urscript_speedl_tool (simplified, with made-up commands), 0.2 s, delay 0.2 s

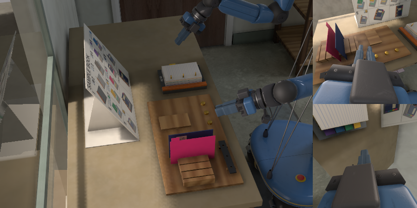R 46 1000 1603, -63 76 -15, -76 -64 -11, 0. L 170 991 1136, -91 41 11, 22 22 95, 14. Base. Camera 1109, -3 64 77, 100 5 0

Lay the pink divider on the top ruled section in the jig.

right: speedl(in_tool([0.000, 0.000, 0.000, 0.00, 0.00, 0.00]), a=5)
right: rq_move(255)
left: speedl(in_tool([-0.048, -0.162, 0.012, 0.40, 0.42, -0.44]), a=5)
left: rq_move(218)
set_base([0.000, 0.000, 0.00])
